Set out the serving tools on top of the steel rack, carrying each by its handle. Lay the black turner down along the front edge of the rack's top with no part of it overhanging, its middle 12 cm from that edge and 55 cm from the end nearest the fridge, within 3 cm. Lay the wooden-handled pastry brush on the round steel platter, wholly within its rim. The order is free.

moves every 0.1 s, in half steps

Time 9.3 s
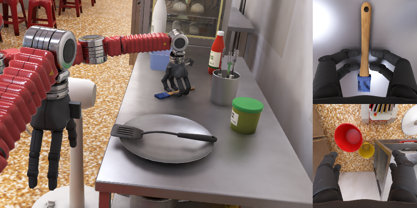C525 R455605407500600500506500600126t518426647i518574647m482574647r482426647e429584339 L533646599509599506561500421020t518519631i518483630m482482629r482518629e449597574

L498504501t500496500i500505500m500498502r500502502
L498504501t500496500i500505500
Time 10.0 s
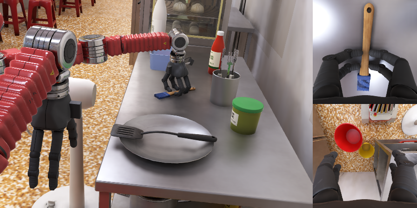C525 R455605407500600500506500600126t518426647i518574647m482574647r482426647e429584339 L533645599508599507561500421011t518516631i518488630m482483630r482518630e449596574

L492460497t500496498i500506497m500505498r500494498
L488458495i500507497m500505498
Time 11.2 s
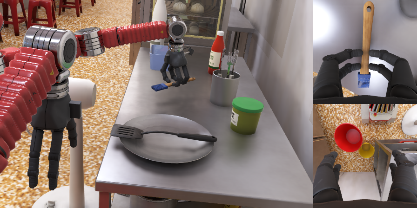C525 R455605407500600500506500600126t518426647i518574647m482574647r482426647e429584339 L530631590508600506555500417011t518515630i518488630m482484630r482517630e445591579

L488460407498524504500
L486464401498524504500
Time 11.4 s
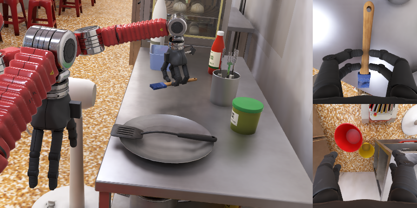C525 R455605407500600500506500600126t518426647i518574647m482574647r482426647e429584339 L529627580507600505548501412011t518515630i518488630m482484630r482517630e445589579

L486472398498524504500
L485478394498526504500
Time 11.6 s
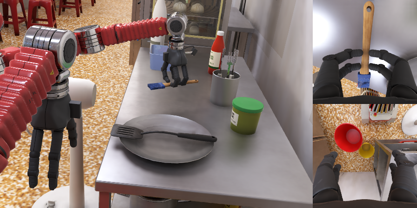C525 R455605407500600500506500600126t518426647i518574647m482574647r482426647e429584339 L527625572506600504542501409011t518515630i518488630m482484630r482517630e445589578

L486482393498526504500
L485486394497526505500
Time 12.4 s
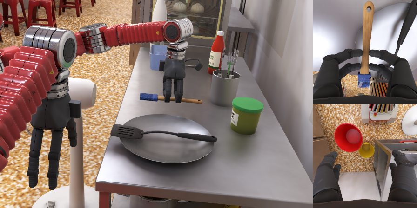C525 R454605407500600500506500600126t518426647i518574647m482574647r482426647e429583339 L521620522501600501502501400011t518515630i518488630m482484630r482517630e453583564

L492550436497512503500
L494572468
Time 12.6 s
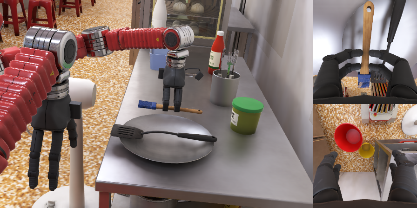C525 R455605407500600500506500600126t518426647i518574647m482574647r482426647e429584339 L521624515500600500497500400011t518515630i518488630m482484630r482517630e455586561

L496568490
L499552498500500500500
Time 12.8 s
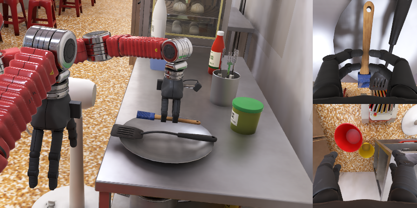C525 R455605407500600500506500600126t518426647i518574647m482574647r482426647e429584339 L520634513500600500497500400011t518515630i518488630m482484630r482517630e456590562

L497536500
L498520501t500496498i500506496m500505497r500494497
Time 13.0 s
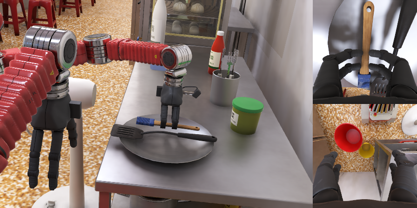C525 R455605407500600500506500600126t518426647i518574647m482574647r482426647e429584339 L520639513499600500496500400011t518515630i518488630m482484630r482517630e456592562

L498510501t500499499i500502499m500502499r500498499
Lt500501500i500499500m500499500r500501500
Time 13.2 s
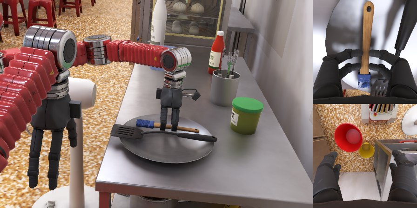C525 R455605407500600500506500600126t518426647i518574647m482574647r482426647e429584339 L520640513499600500496500400011t518515630i518488630m482484630r482517630e456593563

L500498500
Lt500501500i500498500m500498500
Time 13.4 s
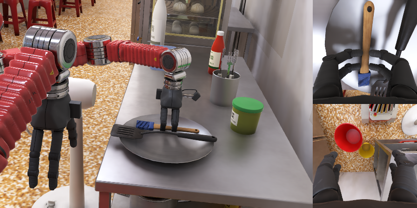C525 R455605407500600500506500600126t518426647i518574647m482574647r482426647e429584339 L520640513500600500496500400012t518516630i518488630m482484630r482517630e456593563

Lt500503500i500495500m500496500r500503500
Lt500505500i500491500m500495500r500506500
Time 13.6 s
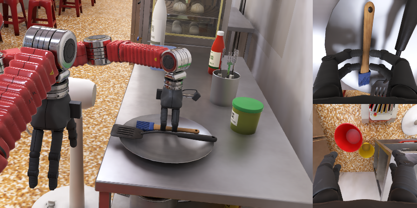C525 R455605407500600500506500600126t518426647i518574647m482574647r482426647e429584339 L520640513500600500496500400015t518517630i518486630m482482630r482518630e456593563

Lt500505500r500504500
hold
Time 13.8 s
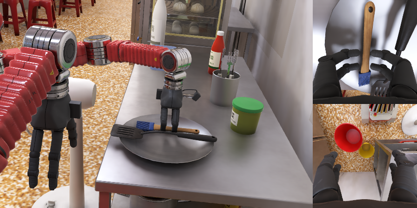C525 R455605407500600500506500600126t518426647i518574647m482574647r482426647e429584339 L520640513500600500496500400024t518520630i518481630m482479630r482522630e456593563

hold
hold
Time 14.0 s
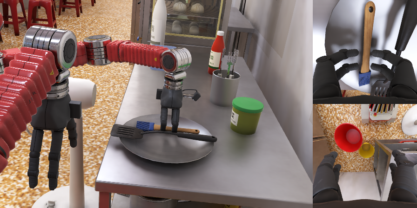C525 R455605407500600500506500600126t518426647i518574647m482574647r482426647e429584339 L520640513500600500496500400027t518522630i518479631m482478630r482522630e456593563

L497478500
L497458500t500501500i500499500m500499500r500501500
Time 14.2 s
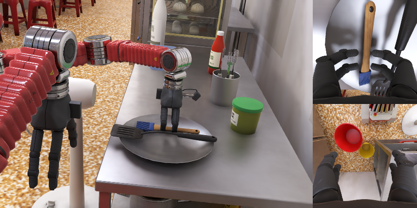C525 R455605407500600500506500600126t518426647i518574647m482574647r482426647e429584339 L520639513499600500496500400027t518522630i518479631m482478630r482522630e456592563

L498442501t500505500i500495500m500495500r500504500
L502438499500502500500t500508501i500492500m500492501r500508501
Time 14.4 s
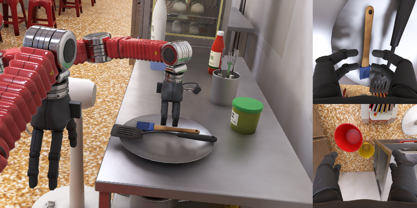C525 R455605407500600500506500600126t518426647i518574647m482574647r482426647e429584339 L520633513500600500497500400030t518523630i518477631m482477630r482523630e456590562

L512436484
L528440468500502500500t500504500
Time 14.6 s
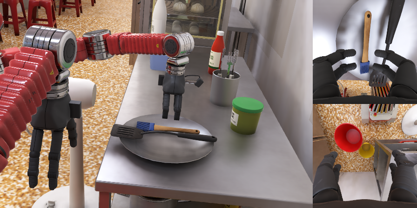C525 R455605407500600500506500600126t518426647i518574647m482574647r482426647e429584339 L522627512500600499496499400040t518529631i518472631m482472631r482528631e457587559

L546460449i500498500m500498500r500502500
L558490436502504499500
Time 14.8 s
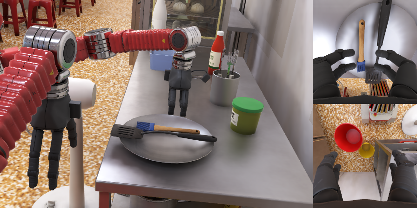C525 R455605407500600500506500600126t518426647i518574647m482574647r482426647e429584339 L526622507499600499495499400043t518530631i518471631m482470631r482530631e460584550

L558512439
L549526452
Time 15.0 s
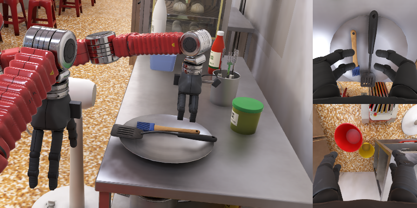C525 R455605407500600500506500600126t518426647i518574647m482574647r482426647e429584339 L533623500499600500493500400044t518530631i518470631m482470631r482530631e463584537

L536536471
L528542481
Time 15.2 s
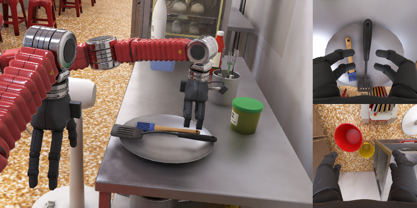C525 R455605407500600500506500600126t518426647i518574647m482574647r482426647e429584339 L537627496499600500494500400044t518530631i518470631m482470631r482530631e464585529

L518536490
L510522496
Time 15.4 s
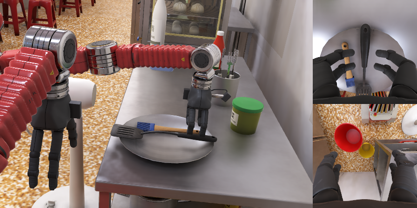C525 R455605407500600500506500600126t518426647i518574647m482574647r482426647e429584339 L540632495499600500493500400044t518530631i518470631m482470631r482530631e464588525

L504512499
L502506499
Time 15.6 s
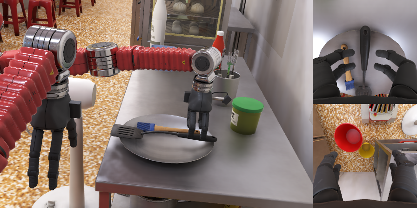C525 R455605407500600500506500600126t518426647i518574647m482574647r482426647e429584339 L540634495500600500493500400044t518530631i518470631m482470631r482530631e465588524

hold
L500496500
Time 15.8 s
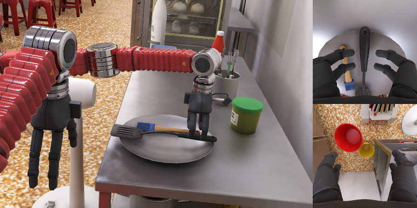C525 R455605407500600500506500600126t518426647i518574647m482574647r482426647e429584339 L540634495500600500493500400044t518530631i518470631m482470631r482530631e465589524

hold
hold
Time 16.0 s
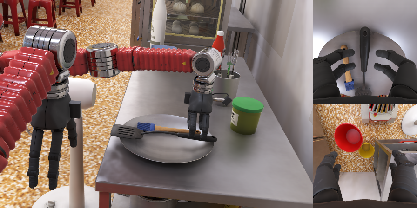C525 R455605407500600500506500600126t518426647i518574647m482574647r482426647e429584339 L541634495500600500493500400044t518530631i518470631m482470631r482530631e465589523

hold
hold
hold
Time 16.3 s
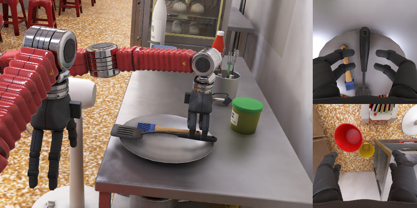C525 R455605407500600500506500600126t518426647i518574647m482574647r482426647e429584339 L541634495500600500493500400044t518530631i518470631m482470631r482530631e465589523

L498508501t500497500i500502500m500502500r500498500
L500518503t500498500i500501500m500501500
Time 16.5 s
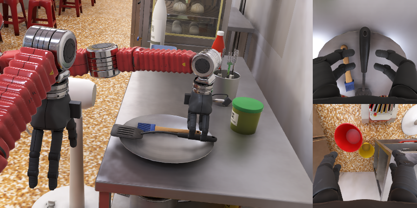C525 R455605407500600500506500600126t518426647i518574647m482574647r482426647e429584339 L541636495500600500493500400042t518529631i518471631m482471631r482529631e465589524

L500520503t500496499i500505498m500505498r500495498
L498514501t500499500i500501500m500501500r500499500
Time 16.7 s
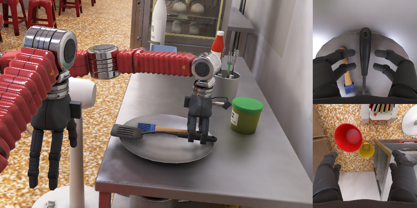C525 R455605407500600500506500600126t518426647i518574647m482574647r482426647e429584339 L541638495500600500493500400038t518527630i518473630m482473630r482527630e465590525

L497508500t500496500i500504500m500504500r500496500
Li500504501m500504501r500496501
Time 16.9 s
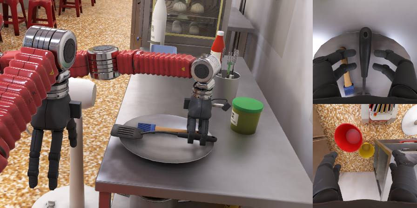C525 R455605407500600500506500600126t518426647i518574647m482574647r482426647e429584339 L541639495500600500493500400035t518525630i518474630m482474630r482526631e465591525

Lt500497500m500505500r500495500
Lt500497500i500505500m500505500r500495500
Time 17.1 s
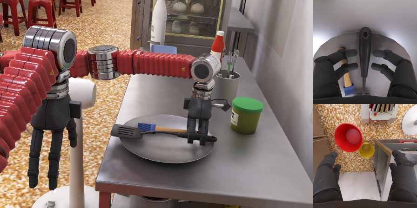C525 R455605407500600500506500600126t518426647i518574647m482574647r482426647e429584339 L541639495500600500493500400031t518524630i518477631m482477631r482523631e465591525

Li500505500m500505500r500495500
L498498501t500497500i500505500m500505500r500495500
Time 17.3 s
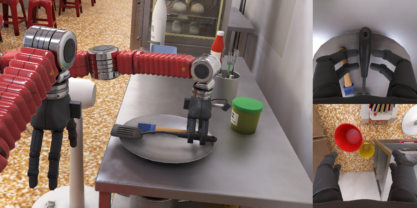C525 R455605407500600500506500600126t518426647i518574647m482574647r482426647e429584339 L541639495500600500493500400026t518522631i518480630m482480630r482520631e465591525

Lt500497500i500505500m500505500r500495500
Lt500497500i500505500m500505500r500495500
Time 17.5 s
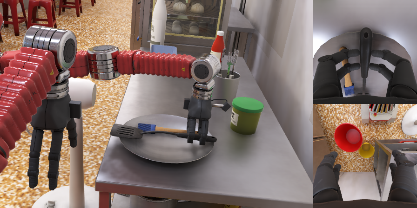C525 R455605407500600500506500600126t518426647i518574647m482574647r482426647e429584339 L541639495500600500493500400022t518520631i518482631m482482631r482518631e465591526

L499496498t500496500i500499500m500505500r500500499
L499494498t500500499i500502499m500502499r500498499
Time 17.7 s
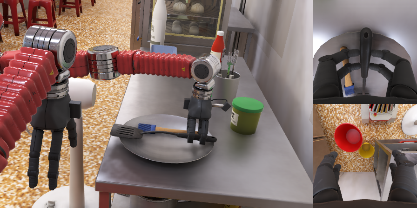C525 R455605407500600500506500600126t518426647i518574647m482574647r482426647e429584339 L541639495500600500494500400022t518519631i518481631m482483631r482518631e465591525

L499486498t500498498i500506497m500504497r500494497
L497472500t500497497i500510495m500507495r500490495
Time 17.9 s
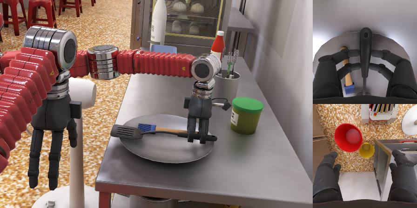C525 R455605407500600500506500600126t518426647i518574647m482574647r482426647e429584339 L541637495500600500493500400021t518520630i518483630m482484630r482517631e465591525

L493460501t500496498m500507496
L490458504i500507497
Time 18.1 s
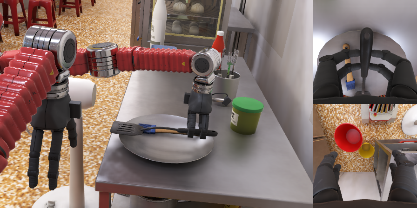C525 R455605407500600500506500600126t518426647i518574647m482574647r482426647e429584339 L540633495500600500493500400020t518519630i518483629m482484630r482517630e465589525

L487460503
L486464502r500492496
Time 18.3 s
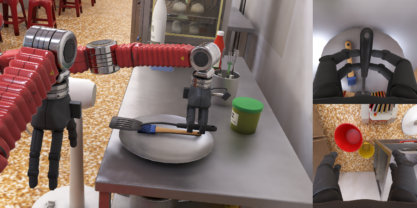C525 R455605407500600500506500600126t518426647i518574647m482574647r482426647e429584339 L539629495500600500493500400020t518519630i518483629m482484630r482517630e464587526

L490476501
hold
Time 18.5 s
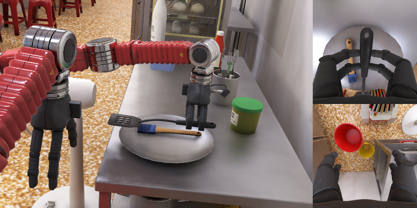C525 R455605407500600500506500600126t518426647i518574647m482574647r482426647e429584339 L538628496500600500493500400020t518519630i518483630m482484630r482517630e464586527

hold
hold
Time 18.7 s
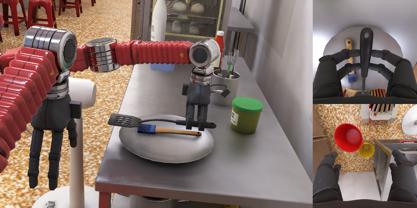C525 R455605407500600500506500600126t518426647i518574647m482574647r482426647e429584339 L538628496500600500493500400020t518519630i518483630m482484630r482517630e464586527

L489496518500514500500
L479496534501528502500
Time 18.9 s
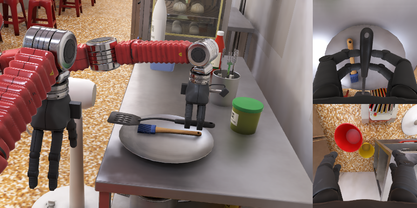C525 R455605407500600500506500600126t518426647i518574647m482574647r482426647e429584339 L537628498500600500487500401020t518519630i518483630m482484630r482517630e464586529

L474496546500534503500
L473496548500538503500
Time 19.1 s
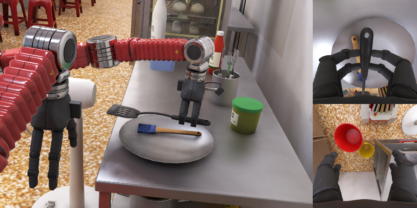C525 R455605407500600500506500600126t518426647i518574647m482574647r482426647e429584339 L534628503500600500473500404020t518519630i518483630m482484630r482517630e463586537

L473496548501538502500
L473496548501538502500
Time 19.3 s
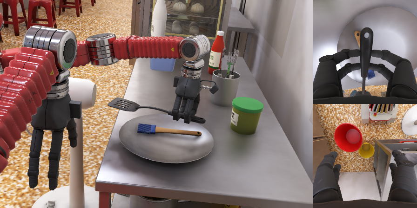C525 R455605407500600500506500600126t518426647i518574647m482574647r482426647e429584339 L531628508499600501459501409020t518519630i518483630m482484630r482517630e462586544

L473496548501538502500
L473496548501538502500e481496554
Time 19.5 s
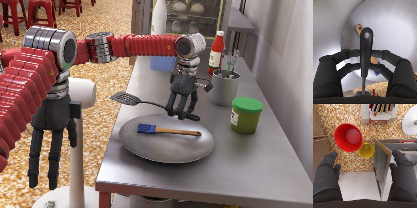C525 R455605407500600500506500600126t518426647i518574647m482574647r482426647e429584339 L529628513499600502447501415020t518519630i518483630m482484630r482517630e460587551

L473496548501538502500
L473496548501538502500
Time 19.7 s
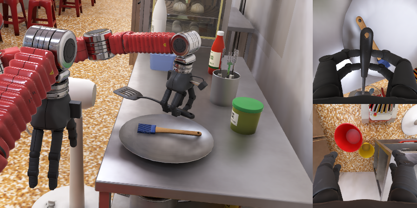C525 R455605407500600500506500600126t518426647i518574647m482574647r482426647e429583339 L526627518500600502435501424020t518519630i518483630m482484630r482517630e458586556

L472498551501538502500
L474496546500536503500
